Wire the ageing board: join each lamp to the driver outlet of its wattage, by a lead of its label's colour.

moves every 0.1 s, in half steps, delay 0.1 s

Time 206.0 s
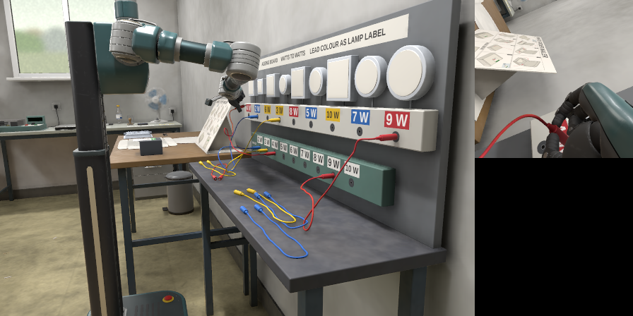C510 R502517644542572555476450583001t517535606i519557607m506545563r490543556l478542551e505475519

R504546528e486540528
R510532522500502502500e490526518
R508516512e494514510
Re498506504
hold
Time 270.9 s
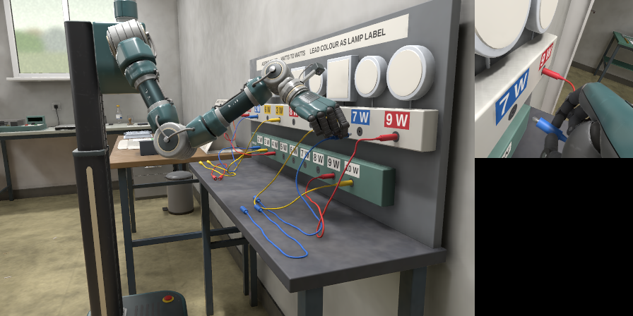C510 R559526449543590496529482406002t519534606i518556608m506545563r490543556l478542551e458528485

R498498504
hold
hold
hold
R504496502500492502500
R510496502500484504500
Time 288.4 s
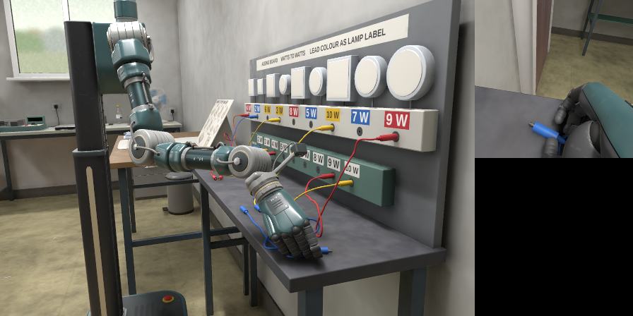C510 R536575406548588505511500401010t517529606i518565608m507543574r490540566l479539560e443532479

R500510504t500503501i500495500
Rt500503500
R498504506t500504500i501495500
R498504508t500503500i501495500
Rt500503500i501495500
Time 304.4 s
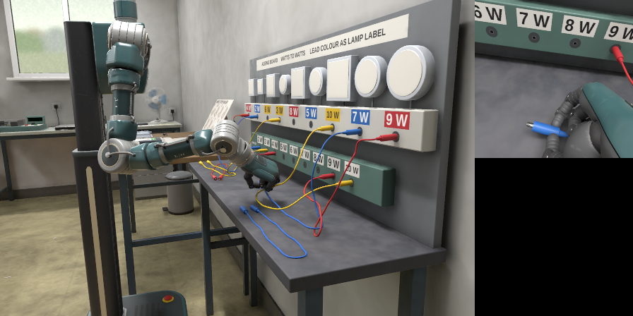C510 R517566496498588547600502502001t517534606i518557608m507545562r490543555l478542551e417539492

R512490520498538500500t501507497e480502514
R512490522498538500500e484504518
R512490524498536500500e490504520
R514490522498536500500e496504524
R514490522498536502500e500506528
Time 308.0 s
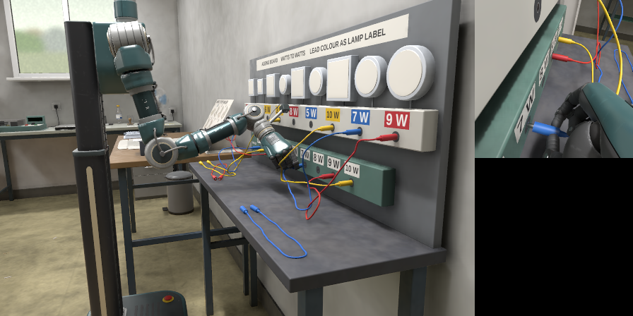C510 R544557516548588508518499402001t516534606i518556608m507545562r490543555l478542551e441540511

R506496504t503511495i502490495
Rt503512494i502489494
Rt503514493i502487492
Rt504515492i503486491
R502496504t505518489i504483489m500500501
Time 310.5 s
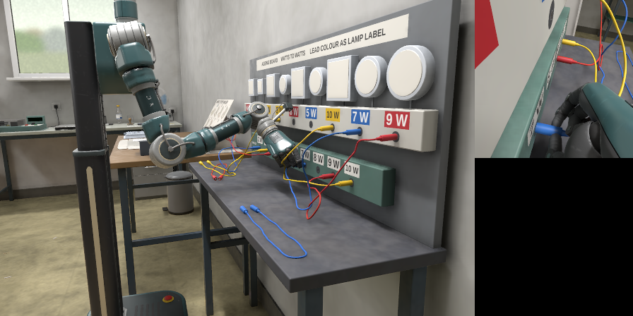C510 R547556517547588508518499402000t515535606i518557608m507544567r490542558l478540554e447538503

R500498504t503492503i499508500m500500502l500499506
Rt501497500i500504500m500500502r500500503l500499503
Rt500500499i500501500m500500504r500500503l500500501
Ri500499500r500500503
Rl501500500
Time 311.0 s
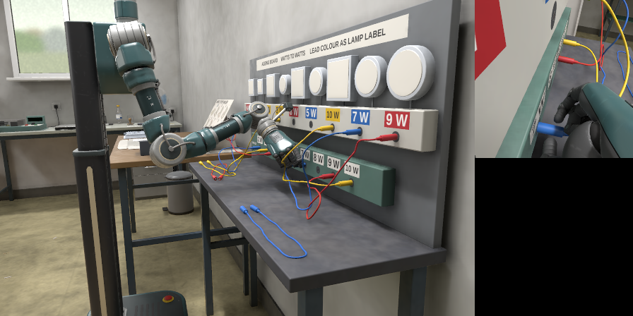C510 R547556518548588509519499402011t518529607i518566608m506544573r490541566l478539560e448538503

R496494500
R486476500500498500500r500499500
R478454500500496500500
R476428504500492500500r500500499e506496486
R480410512500484500500e518490484
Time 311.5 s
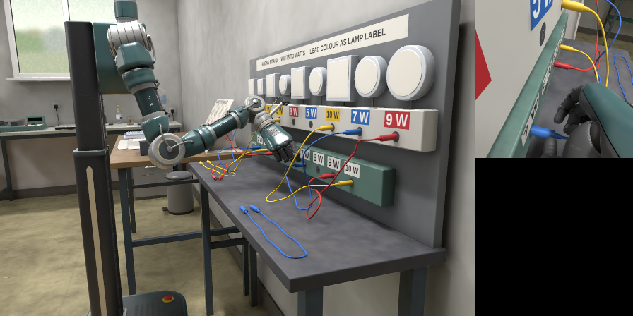C510 R544550517547588510521500402010t518529607i518565607m507544574r490540567l479539560e447538502

R480398524500476500500e528488486
R480398532500472500500e534486491
R484434524500480500500
R492476510
hold
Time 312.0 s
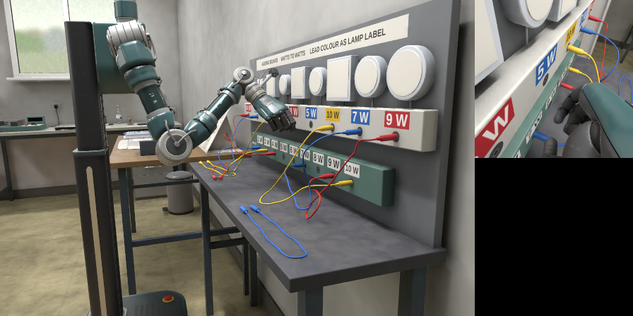C510 R540528523545588518538500408010t518529607i518565607m507544574r490540566l479539560e453535499

hold
hold
R480504518500494500500
R461512537500488500500
R439518557500482500500
R425524569500476500500e446516495
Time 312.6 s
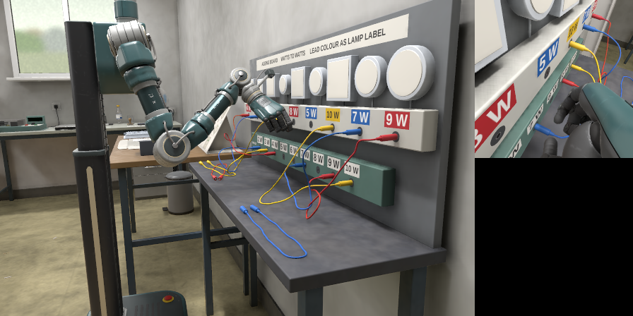C510 R536530527544588520542500409010t518529607i518565607m507544574r490540566l479539560e450536499

R415526575498472500500e442514491
R413528577500472500500e442512491
R415528579500472500500
R415528581500470500500
R415528581500470500500
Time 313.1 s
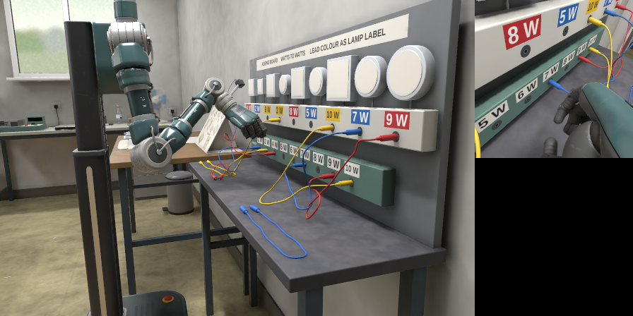C510 R515537546538588530563500422010t518529607i518565607m507544574r490540566l479539560e435540498

R415530579500472500500e454504495
R415528579500472500500e460502495
R415528577500472500500e462502499
R415528579502472502500e464502503
R413530579500470502500e468502504
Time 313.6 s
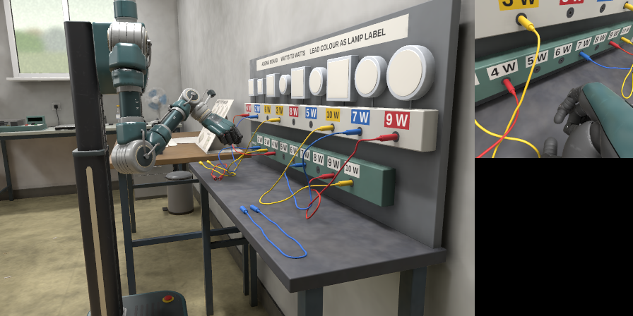C510 R492544568529588538581499441010t518529607i518565607m507544574r490540566l479539560e423541499

R415528579500470500500e472500508
R415528581500472500500e474500512
R415528581500472502500e478502516
R417530581500470502500e482502520
R423528585500470500500e488504528
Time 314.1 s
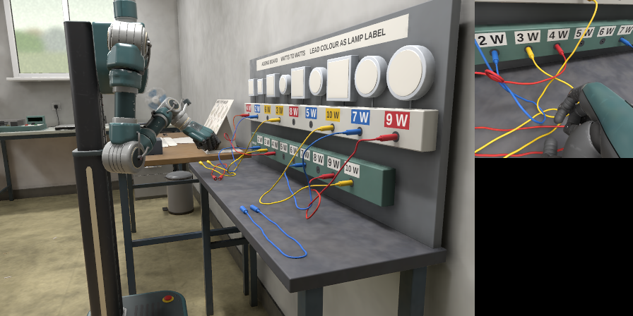C510 R468551589517588545593500464010t518529607i518565607m507544574r490540566l479539560e415541502

R431526593502468500500e497504538
R452522603502468502500e511504554
R474518610500468502500e525504566
R502518610500470500500e539502571
R517522600500472500500e563498561
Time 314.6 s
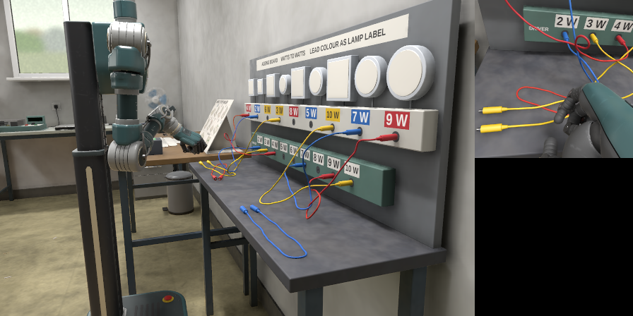C510 R453558615504588548600500492010t518529607i518565607m507544574r490540566l479539560e416542515

R519534568502480502500e569496535
R513542534502488502500e546498509
R506530510e520500500
hold
hold
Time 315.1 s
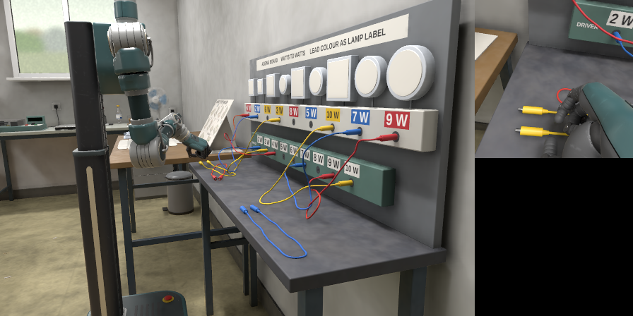C510 R455566630496588548600501508010t518529607i518565607m507544574r490540566l479539560e428542523

hold
R500500500
R500500500
R502500500
hold
hold
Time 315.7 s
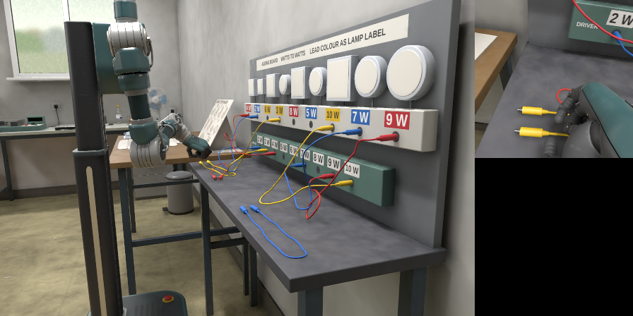C510 R456566630496587548600501508010t518529607i518565607m507544574r490540566l479539560e428542523

hold
R500518514e516496512
R500536528500502500500e532494522
R500540530e538492523
R498534524e536492519
R498528514e528492514
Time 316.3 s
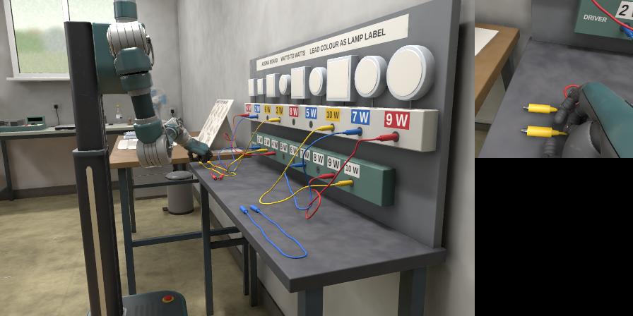C510 R456571634496587548600500507010t518529607i518565607m507544574r490540566l479539560e434541526

R498524506e520496508
R498514502e510498504
hold
R498508500498500500500t499505501i500496501
R500506500e510498502
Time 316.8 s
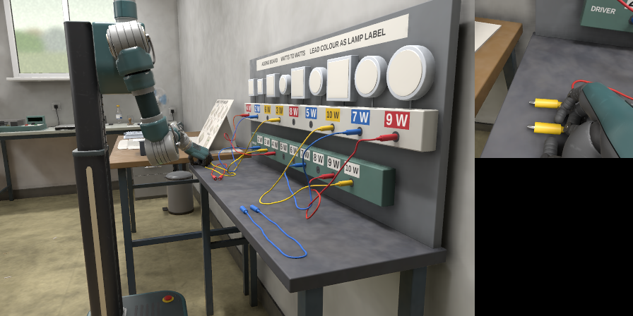C510 R456576637496587549600500507010t518529606i518565607m507544574r490540566l479539560e438540528

Re514496502
Ri501495500
Ri501495500
Rt499502500i500497500
Rt500500499i500498499
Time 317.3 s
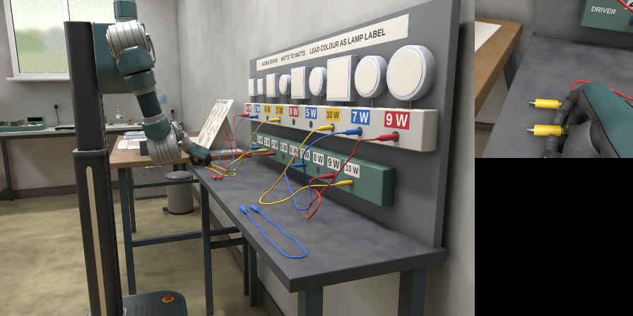C510 R456576637496587548600500507004t518533607i518559608m507544574r490540566l479539560e440539529

Rt500504497i501495497m500500498r500500498l500500498
Rt500507496i501492496m500500497r500500497
Rt500508497m500500497r500500497l501500497
R500506498m500500497r500500497
Rm500500497r500500497l501501497e512498500
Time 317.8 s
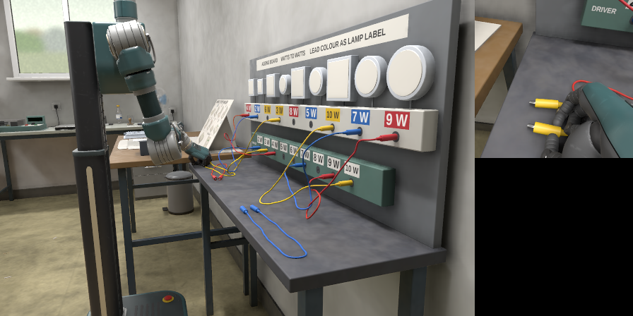C510 R456576637496587548600500507002t518534606i519557607m507544572r490540564l479539558e440539529

R502506500i501493497m500500497r500500497e522496502
Re522494502
Rt500508497m500500497r500501497l500500498e518494502
Re518494502
R502506498
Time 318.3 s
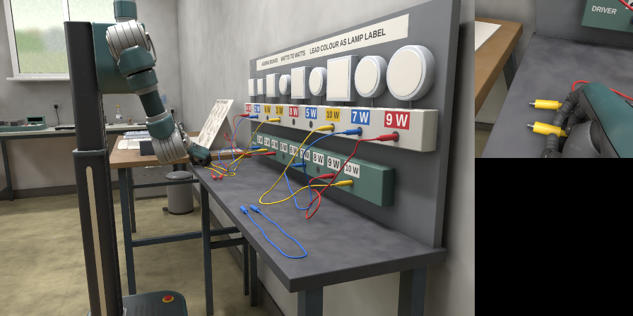C510 R456576637496587548600500507001t518534606i519557607m507544568r490540560l479540554e444538529

Rm500500497r500501498l500501498
hold
hold
R502482498t500512494i502490495m500501499r499501499l500501500e508498502
R502456496500502502500t501515492i503487493l500501500e524492504
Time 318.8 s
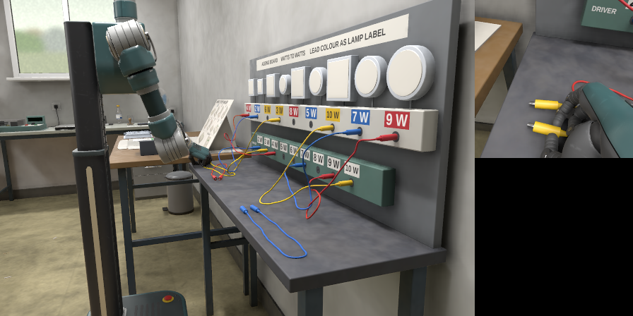C510 R456576637496587548600500507001t519534606i519557607m507544563r490542557l478541551e446537529

R500432492504506506500t500513493i502488494e534488503
R500422482508512512500t500508496i501492497r500501499l500500499e522492496
R502418474512518518500i500493497e504500488
R501418466512522522500t501509495i498492496e490506486
R503420462514524524500t502511494i502491495e484508488
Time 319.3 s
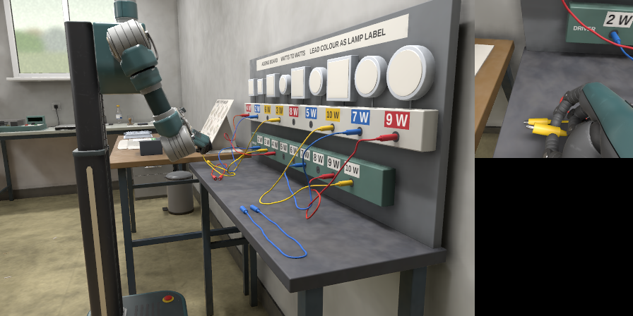C510 R457562634494585552600507500001t517534607i520556607m507545563r490543556l478542551e451536528

R503420462514526526500t501512493i502489494e482506492
R503420462514526526500t502514492i503488493e482506500
R503420464514526524500t502515492i503487492e480506506
R509426464514524524500i503487492e490502508
R517434464514524524500e512496506
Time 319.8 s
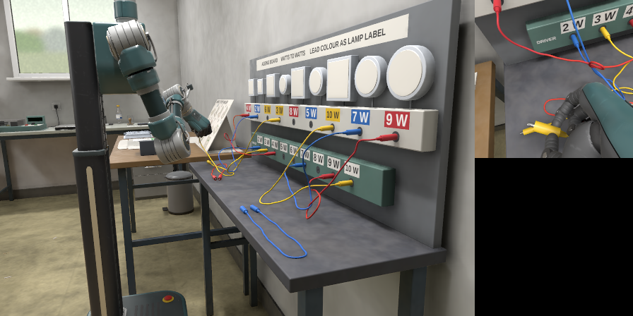C510 R459537623489574566592533479001t518534606i519556607m507545563r490543555l478542550e446538527

R525442466514524524500e512496504
R533450464514526524500e502498502
R541460463514526526500t501513493i502489494e514496492
R551470463514524526500t500509495i501493496e536492479
R563480463514524524500t500507497i501494497e547488465
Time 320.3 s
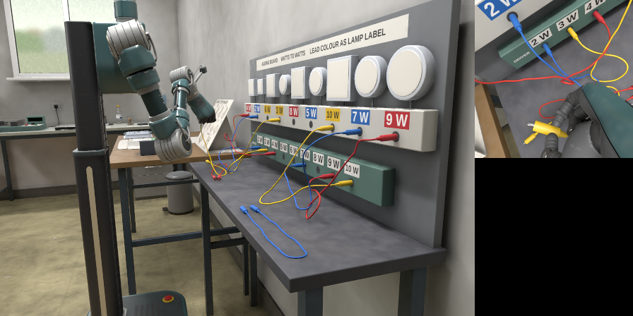C510 R467522614490562578575556465001t518534606i519556607m507545563r490543555l478542550e449537527

R571486463516526524500e549484455
R575490465516526524500e553480445
R577494465514524524500t501508496e557474437
R577494465514524524500t501507496e553470435
R577496463514524524500e529480448
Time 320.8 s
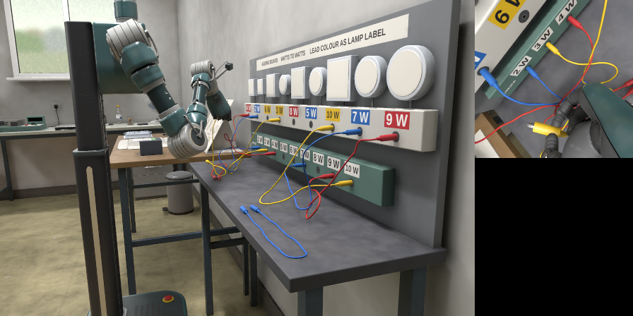C510 R484518605496549587554575460002t518534607i519557608m507545563r490543555l478542550e462532514

R575498465516524524500e506494468
R570506467516524526500t500508496e492504480
R558520467514524524500t501509495i502492495e476514490
R546530471512524522500t501511494i502490494e466520497
R540528485510520518500t501512494i502489494
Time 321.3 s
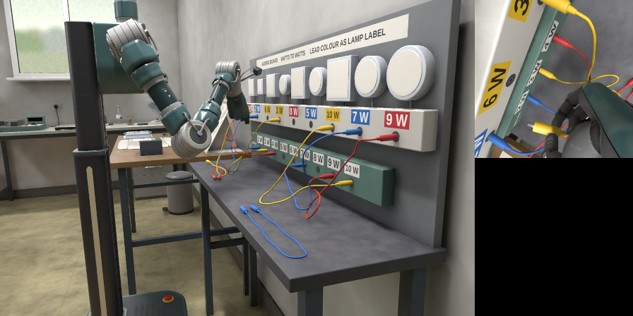C510 R507519595507536593523590463002t518534606i519556607m507545563r490543555l478542550e464531506

R538520499506512512500t500508496i501493496
R526510506504506506500t500507497i501494497
hold
hold
hold
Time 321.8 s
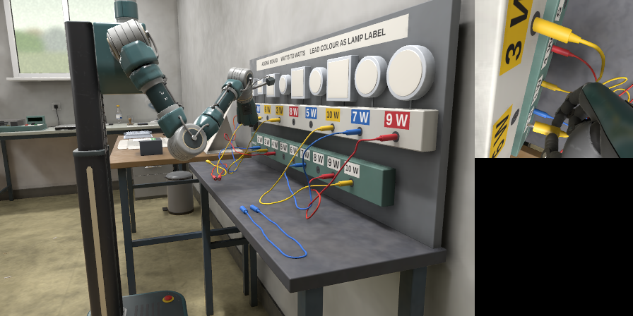C510 R515524593513531594510594467002t518534607i519556607m507545563r490543555l478542550e461532507

hold
hold
R494500502
hold
R496498502
hold
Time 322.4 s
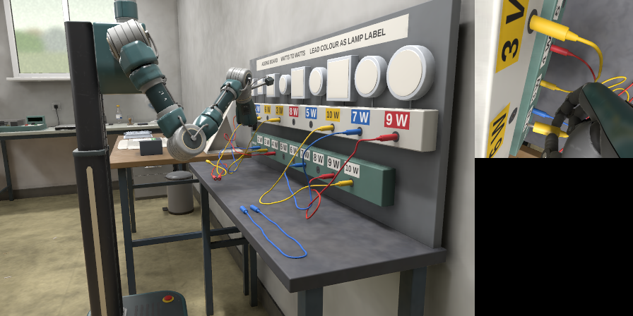C510 R515524593513531594510594467002t518534607i519556607m507545563r490543555l478542550e461532507

hold
R500500504498506502500e508496502
R504500508496514506500e514492504
R506500508496516508500e520488502
R508498508496516508500e518490506
